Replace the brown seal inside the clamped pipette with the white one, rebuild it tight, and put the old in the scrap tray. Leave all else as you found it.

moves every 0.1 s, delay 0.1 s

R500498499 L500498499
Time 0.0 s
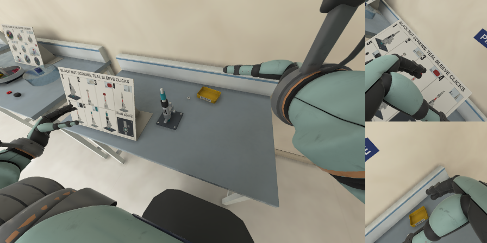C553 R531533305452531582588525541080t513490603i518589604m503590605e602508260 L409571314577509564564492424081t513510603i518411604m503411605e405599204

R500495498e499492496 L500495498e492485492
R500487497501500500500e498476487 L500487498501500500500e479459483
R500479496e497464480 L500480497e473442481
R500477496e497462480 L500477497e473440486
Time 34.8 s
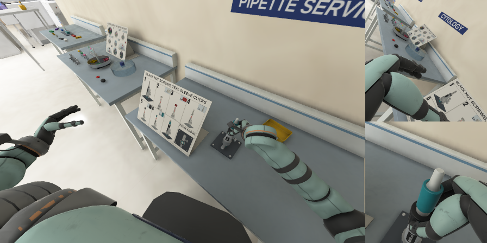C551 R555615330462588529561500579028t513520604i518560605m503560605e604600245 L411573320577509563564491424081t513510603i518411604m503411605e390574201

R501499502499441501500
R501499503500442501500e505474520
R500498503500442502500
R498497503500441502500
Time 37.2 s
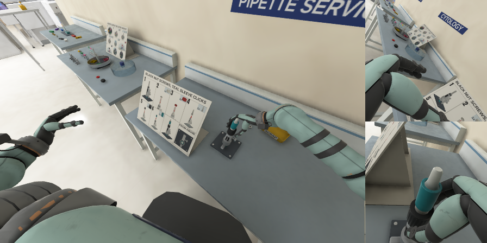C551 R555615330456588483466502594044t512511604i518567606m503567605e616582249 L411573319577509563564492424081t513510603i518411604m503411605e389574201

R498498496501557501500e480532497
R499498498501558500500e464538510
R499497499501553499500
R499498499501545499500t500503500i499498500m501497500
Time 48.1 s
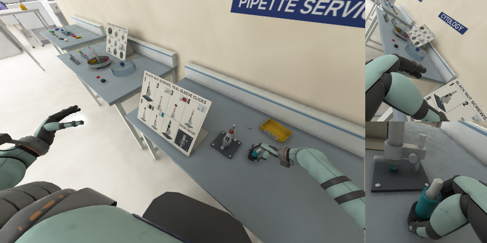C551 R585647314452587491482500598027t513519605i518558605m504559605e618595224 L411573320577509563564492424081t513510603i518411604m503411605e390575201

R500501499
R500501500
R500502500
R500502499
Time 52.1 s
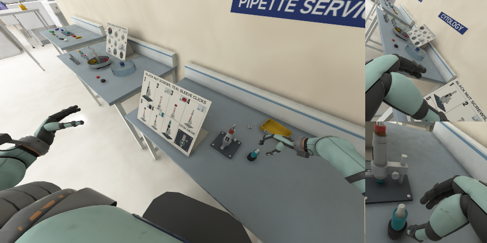C551 R592631315456589493484500599039t513513605i518564606m504566605e625583224 L411573320577509563564492424081t513510603i518411604m503411605e389575201

R486450504501507489500t500506499i499493499m500497500
R480454506501507488500t500501500i500498500m500499500
R472459509501508488500t500501500i500501500
R465467513500508489500
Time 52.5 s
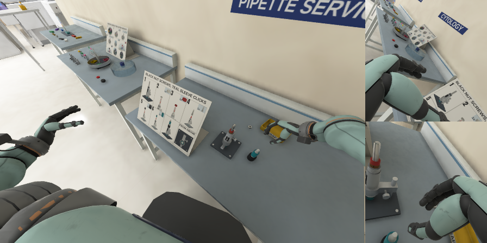C551 R588610317471596498495501600032t513517605i518560605m504563605e630570228 L411573320577509563564492424081t513510603i518411604m503411605e390575201

R459476515499508490500
R455484517499508491500e478497552
R454489517500507491500
R455492516500507491500
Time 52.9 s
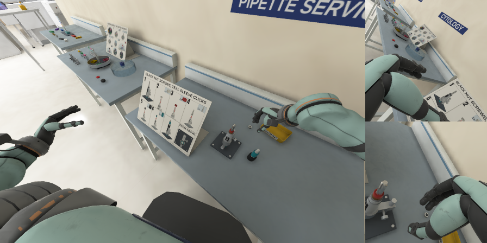C551 R570597324489599500509501600033t513517605i518562606m504563605e624565247 L411573320577509563564491424081t513510603i518411604m503411605e390574201

R462496513500506493500
R477507507500503496500
R491513501
R499508499
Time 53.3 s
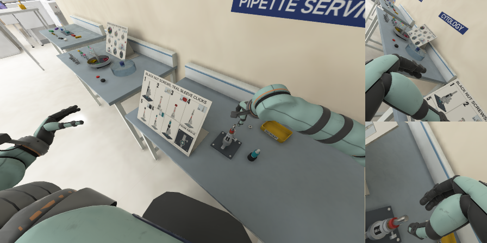C551 R556596330500600500516500599033t513517605i518562606m504563605e612564264 L411573319577509563564491424081t513510603i518411604m503411605e390574201

hold
hold
hold
R500509499t500503500i500496500m500496500
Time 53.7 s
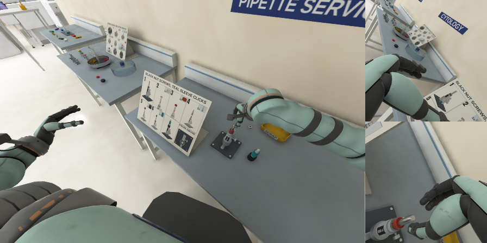C551 R554600330500600500516500599033t513517605i518562606m504563605e611565264 L411573319577509563564491424081t513510603i518411604m503411605e389574201

R500519498t500505499i500496499m500498499
R501522498t500503500i500497500m500498500
R501521498t500503500i500498500m500499500
R501516499t500507499i500495500m500498500
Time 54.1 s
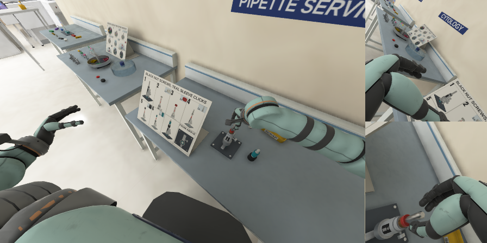C551 R554607330500600500517500599026t513520604i518559605m504560605e611570263 L411573319577509563564491424081t513510603i518411604m503411605e390574201

R500512499t500499500i500499500
R500510499t500498500i500501500
R500508499
R500504499
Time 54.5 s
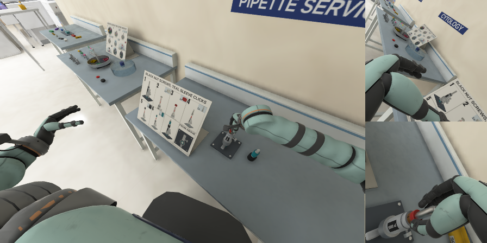C551 R554613330500600500516500599023t513522604i518557605m504559605e610574262 L411573319577509563564491424081t513510603i518411604m503411605e390574201

hold
hold
Rt500503500i500497500m499498500
Rt500505500i500495500m499496500
Ri500495500
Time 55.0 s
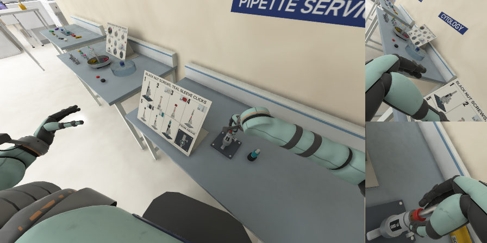C551 R554615330500600500516500599025t513520604i518558605m504558605e610575262 L411573319577509563564491424081t513510603i518411604m503411605e390574201

Rt500505500i500494500m500496500
Rt500504500i500494500m500496500
Rt500499500i500494500m500496500
Ri500499500m500496501
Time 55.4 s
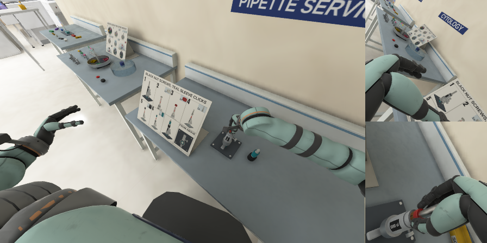C551 R554615330500600500516500599015t513525605i518553606m503553605e610575262 L411573319577509563564491424081t513510603i518411604m503411605e390574201

Rm500495500
Rt500506499i499495499m501500500
R501498498t500511497i499491497m501500498
hold
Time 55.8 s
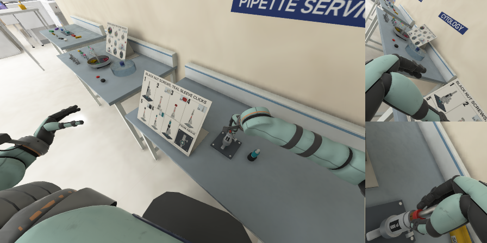C551 R554615330500600500517500599015t513523605i518551606m503550606e610575262 L411573319577509563564491424081t513510603i518411604m503411605e390574201

Rt500510497m500497498
Rt500510497i500491497
Rt501511497i500490497m500496499
Rt501513497m500496499
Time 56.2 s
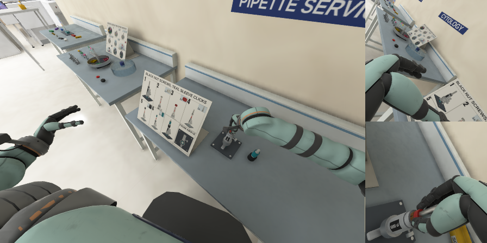C551 R554615330500600500516500599012t513526604i518550606m504552605e610574261 L411573319577509563564491424081t513510603i518411604m503411605e390574201

R501497499t501513496i499490496
R501490499i498490496m500495498
R501482499t501513496
R501479498
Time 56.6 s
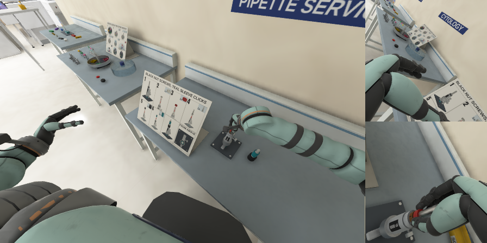C551 R554614330500600500516500599011t513526604i519549606m503552605e610574262 L411573319577509563564491424081t513510603i518411604m503411605e390574201

R501479498
R501478499
R501477498
R497474495
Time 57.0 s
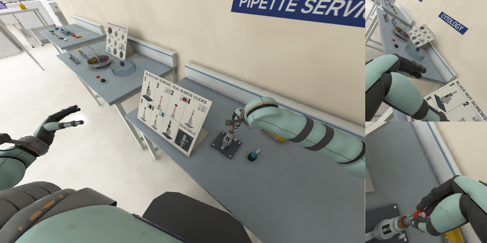C551 R554605330500600500516500599012t514526604i518550606m503551605e611569263 L411573319577509563564491424081t513510603i518411604m503411605e390574201

R491475489
R478487479
R467502470
R464516468
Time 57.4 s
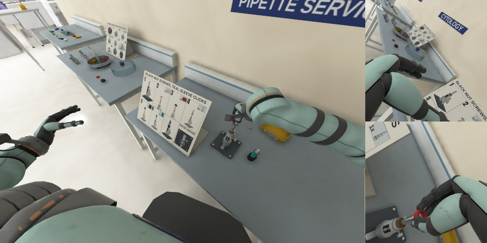C551 R549596326500600501517499599011t513526604i518549605m503551605e610563266 L411573319577509563564491424081t513510603i518411604m503411605e390574201

R467526470
R477536478
R487544487
R493550492
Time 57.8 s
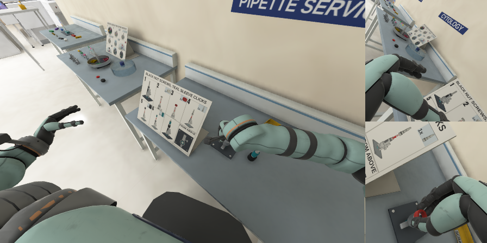C551 R537605315500600501517499599011t513526604i518549605m503551605e604569270 L411573319577509563564491424081t513510603i518411604m503411605e390574201

R496551494
R497551495
R497550496
R497547496
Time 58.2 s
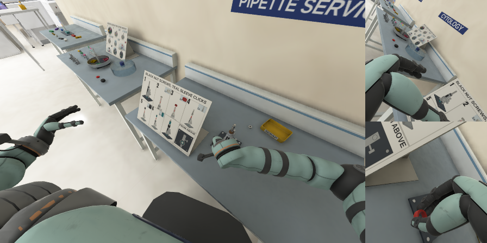C551 R533630311500600500517500599011t513526604i518549605m503551605e600584265 L411573319577509563564491424081t513510603i518411604m503411605e390574201

R498542496e492517492
R499528497e495509496
R500515498
R501509499
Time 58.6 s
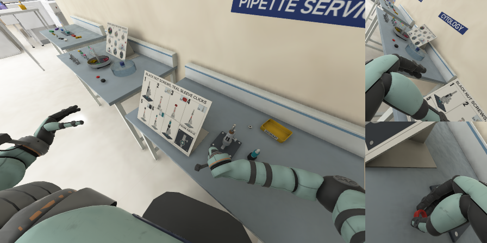C551 R532649310500600500517500599011t513526604i518549605m503551605e597592262 L411573320577509563564491424081t513510603i518411604m503411605e390574201

R501506500t499513496
hold
R500499499
hold
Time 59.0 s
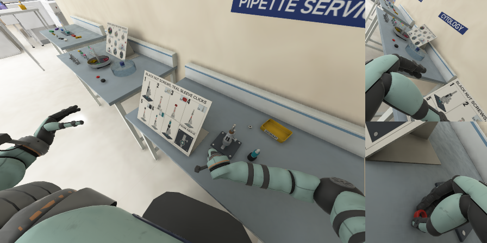C551 R532652310500600500517500599011t513526604i518549605m503551605e597593261 L411573319577509563564491424081t513510603i518411604m503411605e390574201

R501499499
hold
Rt502509497i500494498m500497498
R500500499
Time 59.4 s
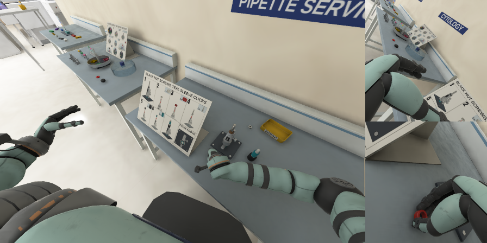C551 R532652310500600500516500599011t512526604i518549605m503552605e597593261 L411573319577509563564491424081t513510603i518411604m503411605e390574201

hold
Rt502510497
Rt502512497i499493498m501496499
Rt502513496i499492497
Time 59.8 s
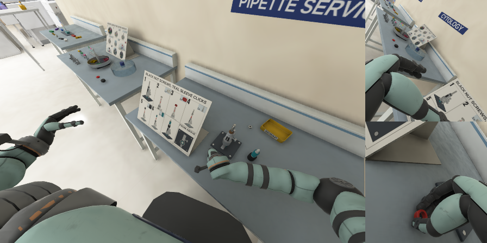C551 R532652310500600500517500599012t512526604i518549605m503552604e597593261 L411573320577509563564491424081t513510603i518411604m503411605e390574201

Rt501510497i499493498
R501499499t500503499i500498499m500499499
Rt500499500i500501500m499500500
R501499500t500499500i500501500m499502500
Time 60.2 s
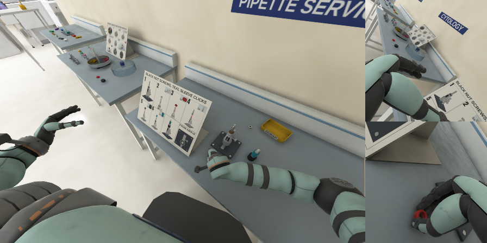C551 R532652310500600500517500599013t512525604i518549605m504552604e597593261 L411573320577509563564491424081t513510603i518411604m503411605e390574201

Rt500498500i500502500m499502500
Rt500498500i500503500m500503500
Rt500495500i500508500m500506500
Rt501491500i500514500m501508501
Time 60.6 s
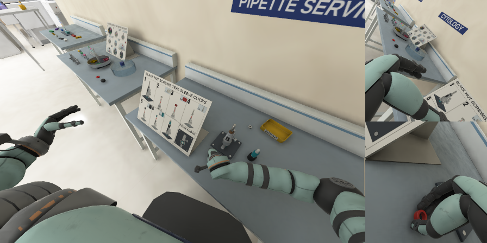C551 R532652310500600500517500599017t512523604i518552605m503554605e597593261 L411573320577509563564491424081t513510603i518411604m503411605e390574201

Rt501490500i500514500
Ri500512499
Rt500499500m500502500
Rt500502500i500500499
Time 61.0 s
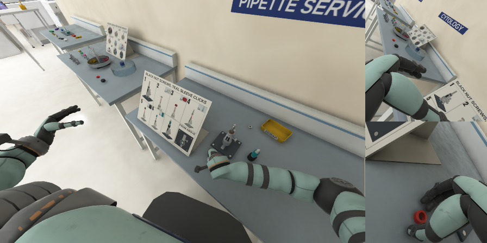C551 R532652310500600500517500599036t513514604i518565605m503561605e597593261 L411573320577509563564491424081t513510603i518411604m503411605e390574201

Rt500503500i500496501
Ri500499501
Rt500507499i500497500m500498499
R501498499t501512498i500494499m500496499
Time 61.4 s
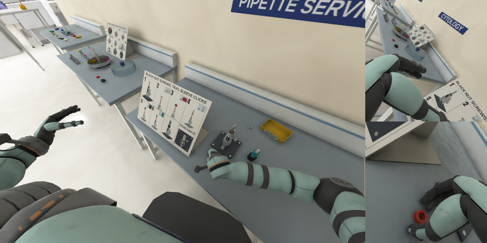C551 R532652310500600500517500599035t513516604i518565605m503562605e597593261 L411573320577509563564491424081t513510603i518411604m503411605e390574201

R501496499t501514497i500492499
R500487499t500496501i500499501m500502501
R501476500t499496502i500500501m500499501
R502467501t499498502i500497501m500496501e506486507
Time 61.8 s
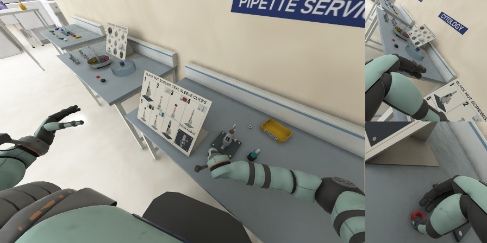C551 R532649310500600500517500599023t514524603i518560605m503560605e597593261 L411573319577509563564491424081t513510603i518411604m503411605e390574201

R503461501i500495500m500495500e506482509
R503453502t500501500i500496500m500498500e506480509
R504448503t500505499i500496499m500498499e506476511
R505446503t500501500i500498500m500499500e506472513
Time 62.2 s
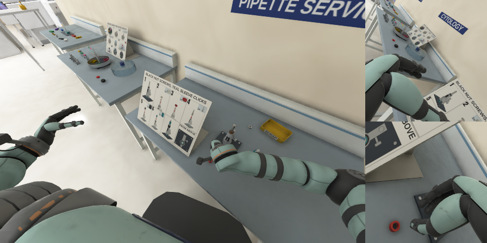C551 R533631311500600500517500599020t513523605i518556606m503556605e600586264 L411573320577509563564491424081t513510603i518411604m503411605e390575201

R506446503
R508447506t500499500
R513450511
R523459518501500499500
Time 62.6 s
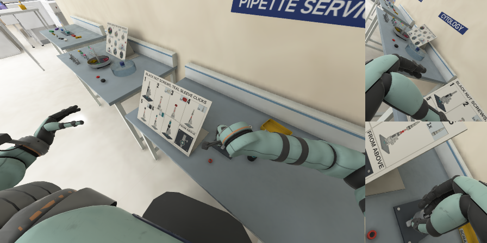C551 R536607314500600500516500599017t513525604i518555606m503555605e603572269 L411573320577509563564491424081t513510603i518411604m503411605e390574201

R532470526503501497500
R536480530504501497500
R535489529504500497500
R525503520
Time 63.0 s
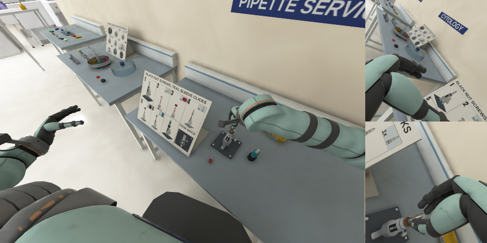C551 R549596326503600504517495598018t513524604i518555606m503555605e609563267 L411573320577509563564491424081t513510603i518411604m503411605e390574201

R513513510
R505510503
hold
R500499498501500500500
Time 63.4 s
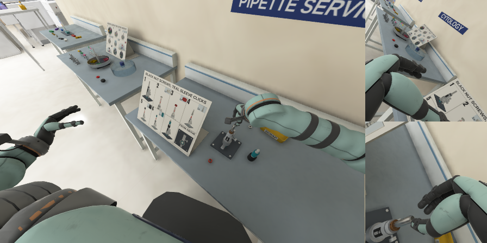C551 R554600330504600505517494598018t513524604i518555606m503555605e611566264 L411573319577509563564491424081t513510603i518411604m503411605e390574201

hold
hold
R501509499i500499500
R501519499m500499500
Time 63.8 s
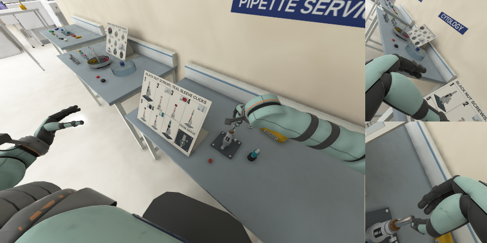C551 R554600330504600506517493598018t513524604i518555606m503555605e611566264 L411573320577509563564491424081t513510603i518411604m503411605e390574201

R501522499
R501522499
R501519498
R500514498
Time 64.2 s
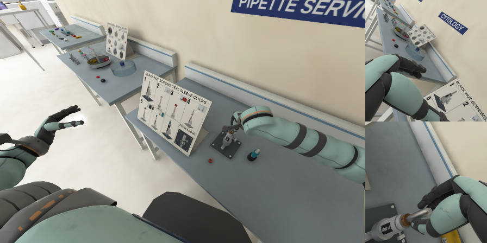C551 R555610330504600506517493598017t513524604i518554606m503554605e611572262 L411573319577509563564491424081t513510603i518411604m503411605e390574201

R500510499
R500508499
R501507499
R501506499
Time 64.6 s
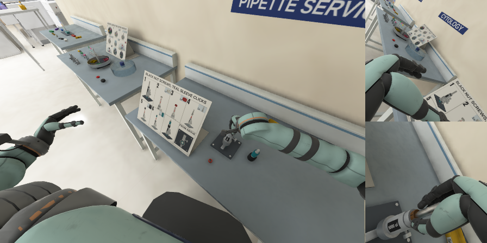C551 R554616330504600506517493598017t513524604i518554606m503554605e610576261 L411573320577509563564491424081t513510603i518411604m503411605e390574201

hold
hold
Rt500499500i500496500m500497500
Ri500494500m500495500
Ri500499500m500495500
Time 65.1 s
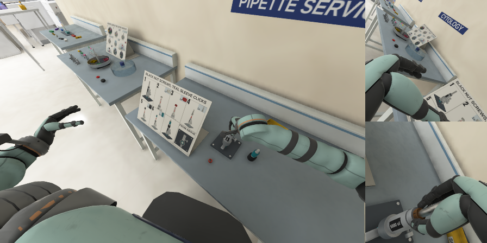C551 R555617330504600506517493598017t513524604i518553606m503553605e610577261 L411573320577509563564491424081t513510603i518411604m503411605e390574201

Rm500495500
Rt500506499i499493498m500498499
Rt502517495i499486495m500495497
Rt503526490i499480492m501492495
Rt503526489i499480491m501490495
hold
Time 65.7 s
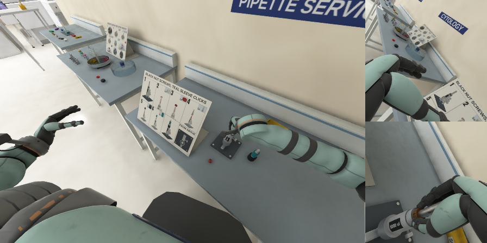C551 R555617330504600506517493598012t512526604i519550606m503551606e610577261 L411573319577509563564491424081t513510603i518411604m503411605e390574201

Rm501489495
hold
Rt504524490i496481492
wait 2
R500497499t505525489m500488494
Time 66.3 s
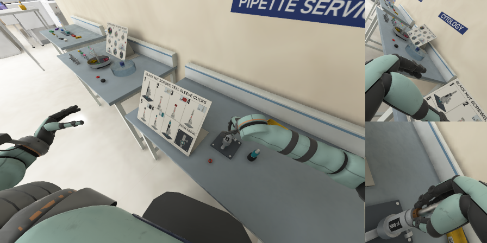C551 R555617330505600506517493598010t512527604i522548605m504551606e610577261 L411573320577509563564491424081t513510603i518411604m503411605e390574201

R500495499
R500492499
R500490499t507525489i492484492
R500490499
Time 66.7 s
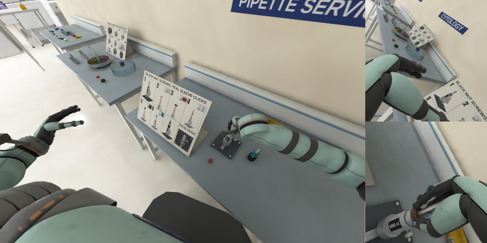C551 R555616330504600506517493598008t511527603i525546605m504549605e610576261 L411573319577509563564491424081t513510603i518411604m503411605e390574201

R500491499t508525489i493484491m500492496
Rt504523490i496483492m500491496
hold
Rt504525489i497482492m500495499
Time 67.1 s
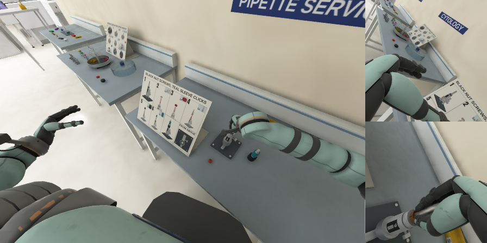C551 R554615330504600506517493598003t512530603i519546605m504545603e610575261 L411573319577509563564491424081t513510603i518411604m503411605e390574200

Rt504525488i496481491
Rt503519492i497486494
R501496499t502507498i499495498m500498499
R501498499t501499500i501500500m500500499
